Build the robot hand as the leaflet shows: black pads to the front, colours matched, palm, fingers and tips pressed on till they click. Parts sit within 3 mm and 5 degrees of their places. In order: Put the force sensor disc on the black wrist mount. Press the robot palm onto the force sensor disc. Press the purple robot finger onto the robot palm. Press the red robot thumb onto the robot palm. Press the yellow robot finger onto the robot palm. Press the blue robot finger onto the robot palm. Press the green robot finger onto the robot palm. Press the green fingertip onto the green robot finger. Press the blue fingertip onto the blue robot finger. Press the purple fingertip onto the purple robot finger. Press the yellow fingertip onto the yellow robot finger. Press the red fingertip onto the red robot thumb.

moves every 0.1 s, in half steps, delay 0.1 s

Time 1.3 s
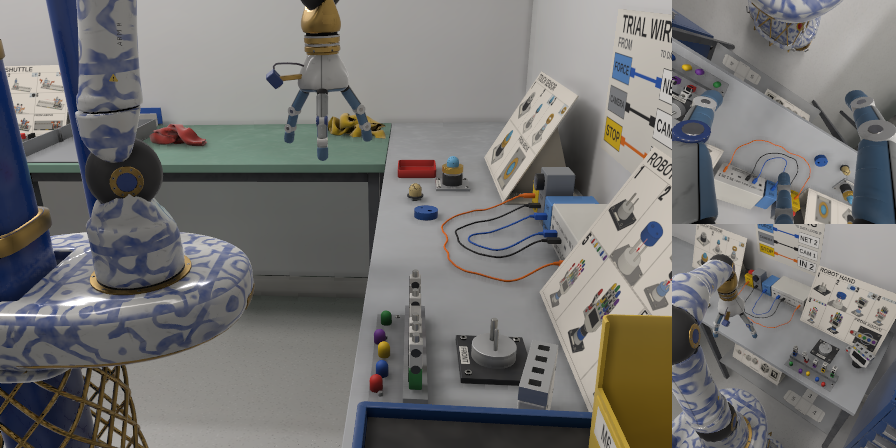C521 R494561506499600500506500600142t500418647i571541647m429541647e423477472

hold
B504503500
B513509500
B523517500
B530523500
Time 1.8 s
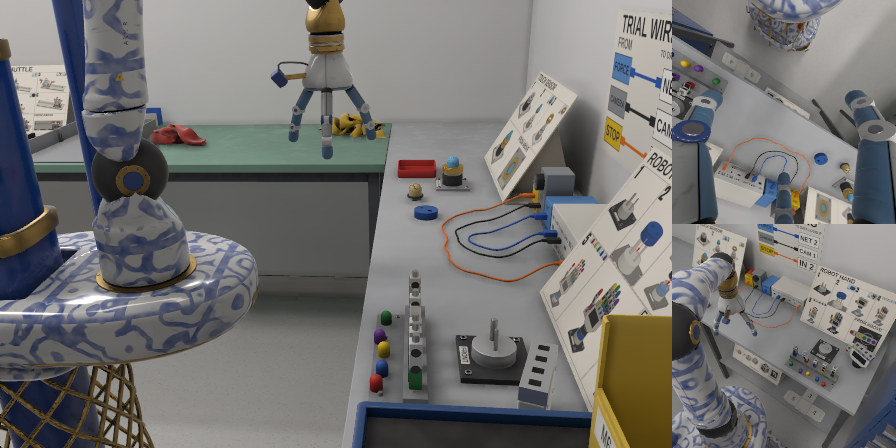C521 R497561509500600500506500600142t500418647i571541647m429541647e426477473

B531524500
B527520500
B517512500
hold
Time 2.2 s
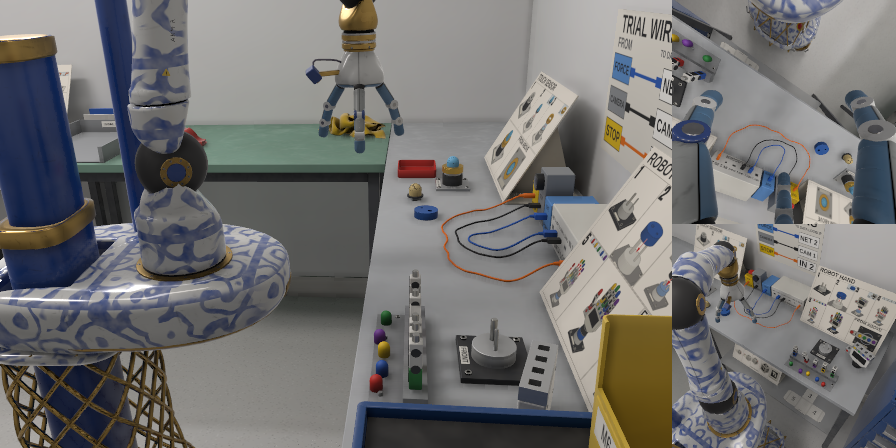C521 R510561517499600500506500600142t500418647i571541647m429541647e439477482

hold
hold
hold
hold
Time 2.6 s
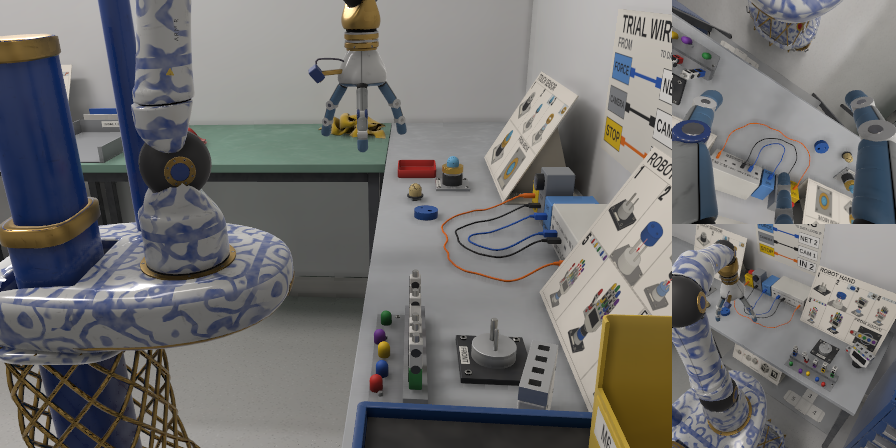C521 R511561518499600500506500600142t500418647i571541647m429541647e440477483

hold
R504504507500508500500t500505500i496498500m504498500
R511512518500518500500t500510500i491495500m509495500
R518518526500526500500t500512500i490494500m510494500
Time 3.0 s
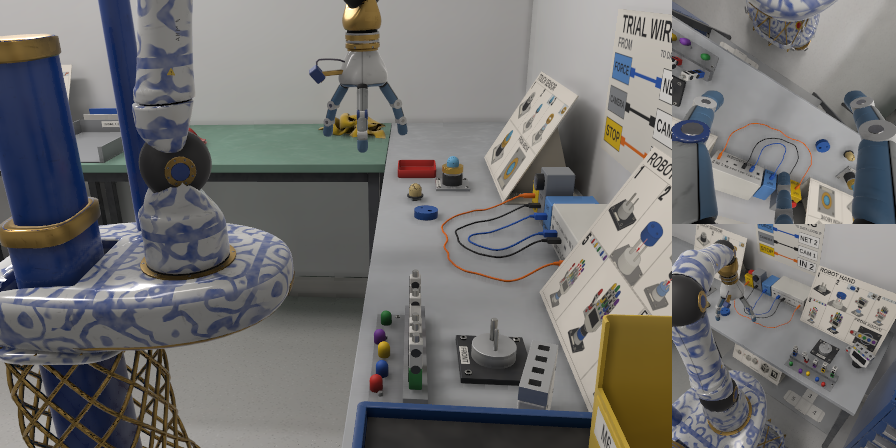C521 R511562519499600500510500600142t500421647i568540647m432540647e441477483

R521522531500532500500t500510500i491495500m509495500
R522524535500536500500t500507500i491495500m509495500
R523524537502538499500t500505500i491495500m509495500
R523524537502538499500t500505500i491495500m509495500
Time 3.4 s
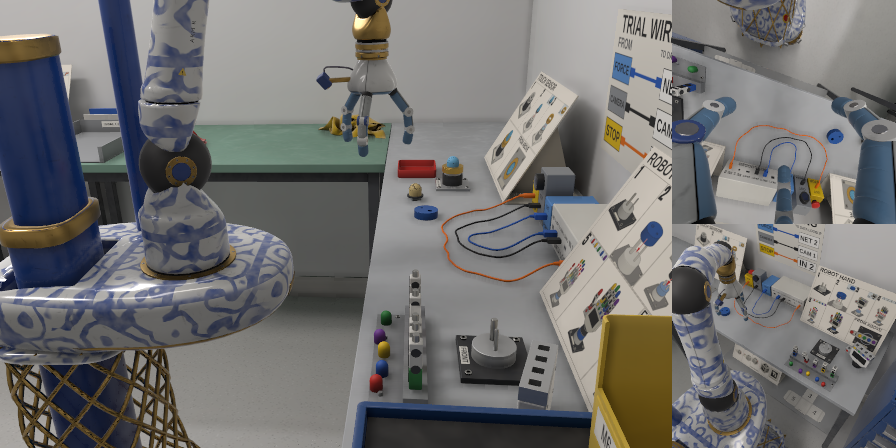C521 R516567526499600499534501594115t500434647i556533647m444533647e448478487

R522524535499536498500t500506500i491495500m509495500
R524524535499536498500t500507500i491494500m509494500
R523524537502536499500t500508500i491494500m509494500
R525524537502536499500t500508500i496498500m504498500
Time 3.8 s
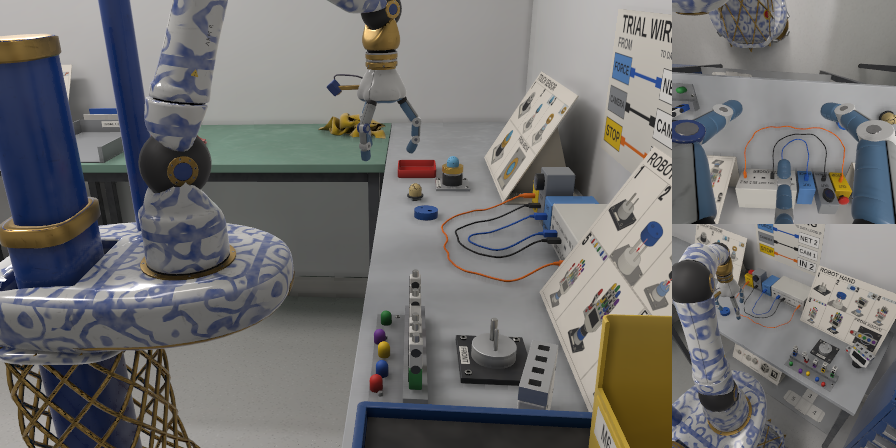C521 R521572534499600499558501581094t500441647i546526647m454526647e456480492

R523524537502536499500t500508500i496498500m504498500
R522524535502538499500t500508500i497499500m503499500
R522522535501538498500t500499500i495497499m505497499
R524524535499536498500t500513498i479487495m521488495
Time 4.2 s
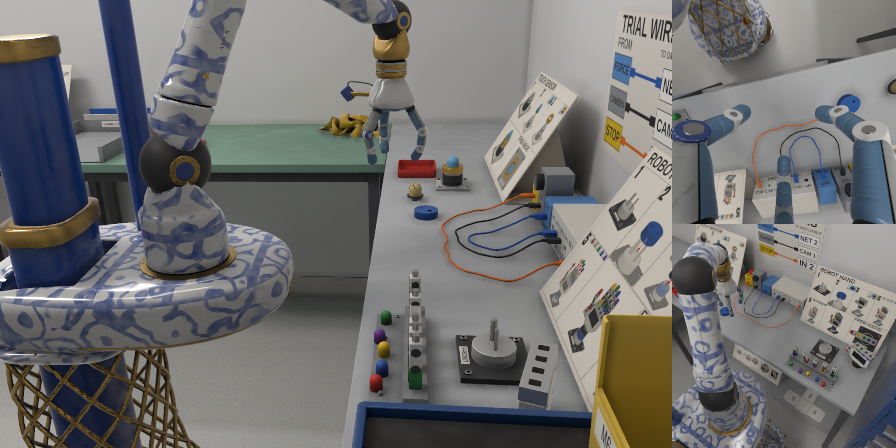C521 R525577541499600500576501565082t500450647i541524647m459524647e463484497

R523524537500536500500t500503500i500499500m501500500
R523524537502536499500t500514498i489494498m511493498
R522524535502536499500t500497501i510506502m490506502
R522524535501536498500t500497500
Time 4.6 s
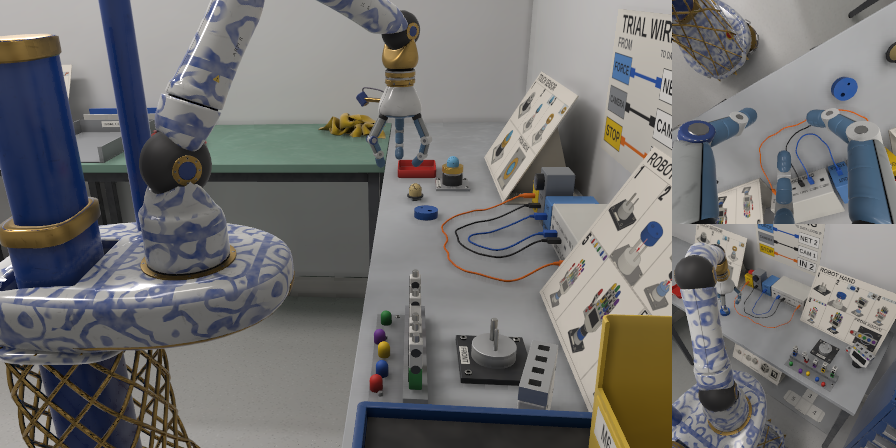C521 R531582550499600500592501539059t500460646i531518646m469518646e470488504

R525524537499538498500
R525524537500538500500
R523524537502536499500
R522524535501536498500
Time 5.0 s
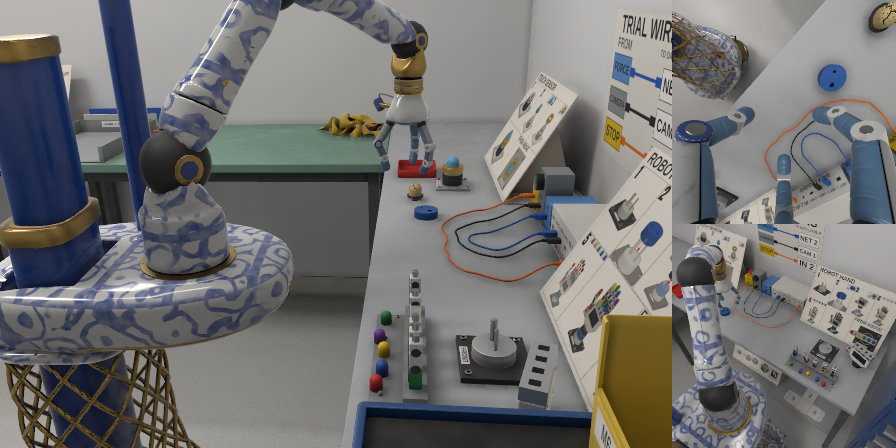C521 R536588557499600499599501511075t500454646i539522647m461523647e475494511

R522524535501536498500
R522524535502536499500
R523524537502536499500
R523524537500538500500
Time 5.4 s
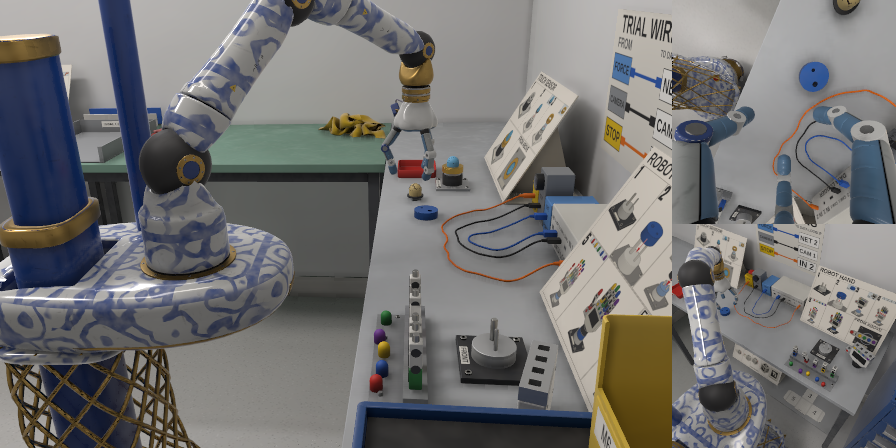C521 R540593565499600500599501484075t500454646i539523647m461523647e480501518

R524524535500538500500
R525528537501536498500
R522534535501534498500
R516538529502530499500
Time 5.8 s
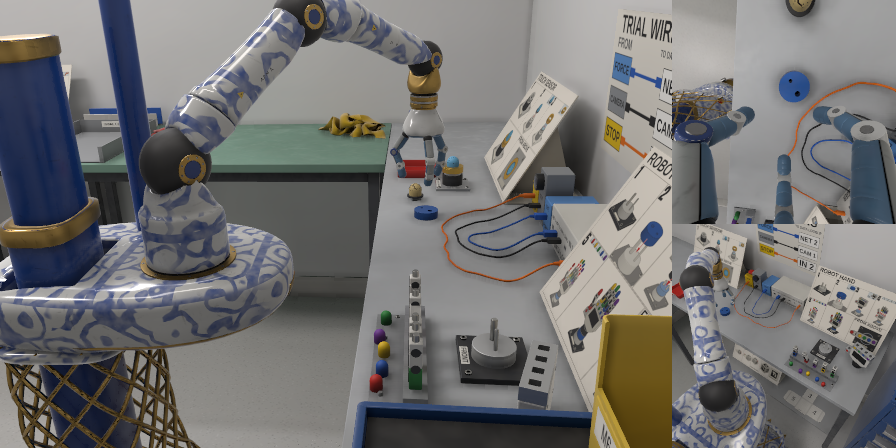C521 R545598572499600499592500461075t500454646i539523647m461523647e484510525

R515538523502522499500
R510528512501512498500
R504518505
R500508500500502500500
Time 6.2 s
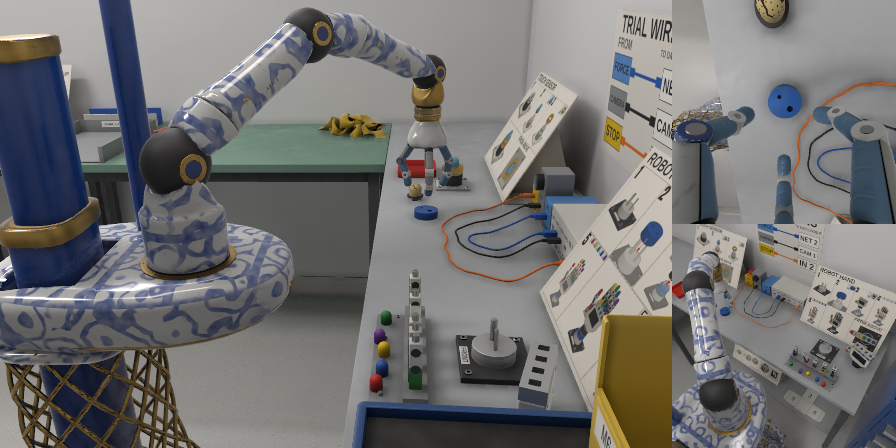C521 R548606577500600500584500446075t500454646i539523647m461523647e487518530

hold
hold
hold
R501516504
R502536508
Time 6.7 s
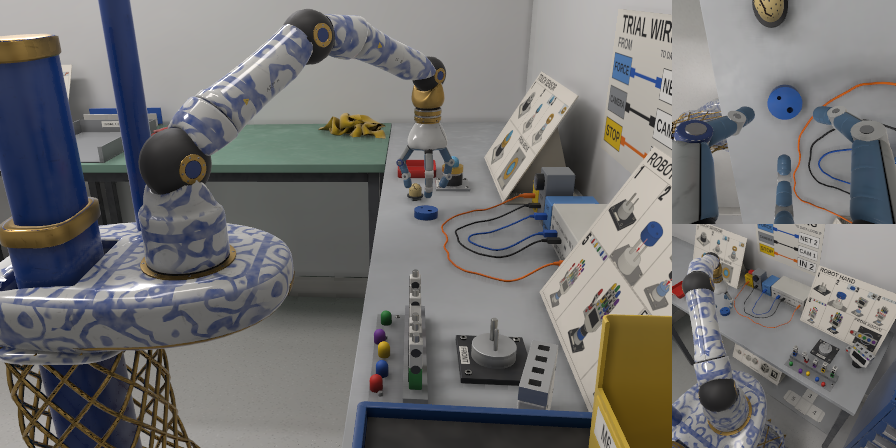C521 R548607577500600500584500445075t500454646i539523647m461523647e487518530

R503548510
R501552510
R500550508
R501544504
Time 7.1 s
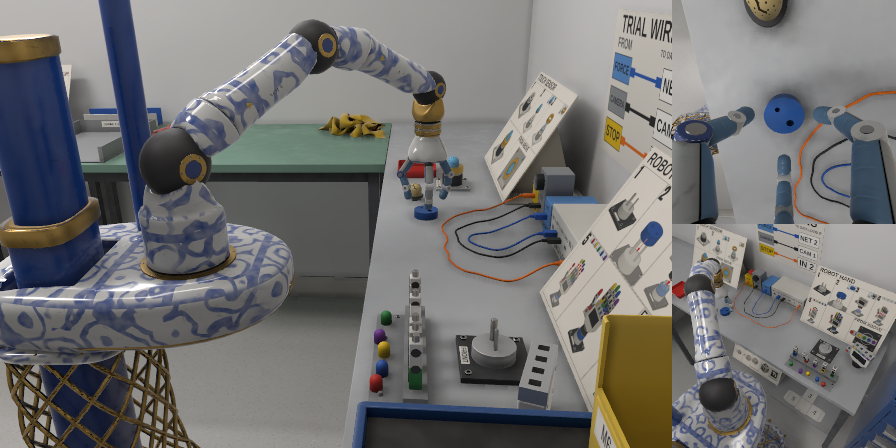C521 R549616579500600500584500445075t500454646i539523647m461523647e489524532

R500528500
R500514500
R500506500
hold
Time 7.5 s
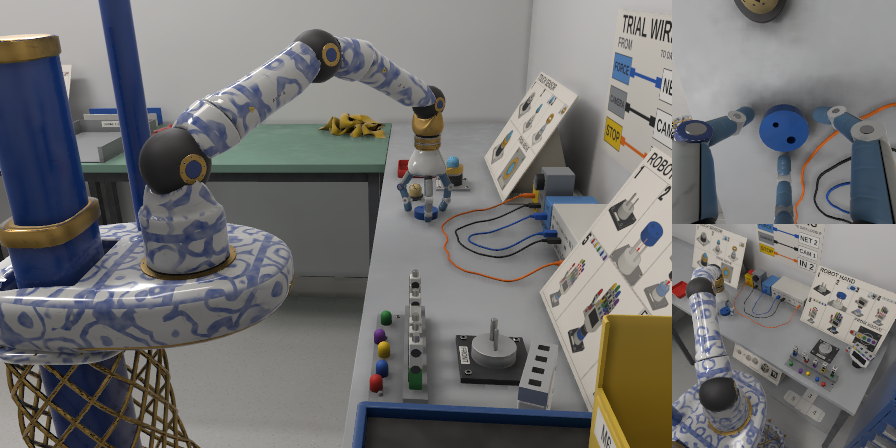C521 R549623580500600500584500445075t500454646i539523647m461523647e490527533

hold
Rt500503500i497499500m502498500
Rt500505500i495498500m504497500
hold
Rt500505500i496497500m505498500
Rt500505500i496497500m505498500
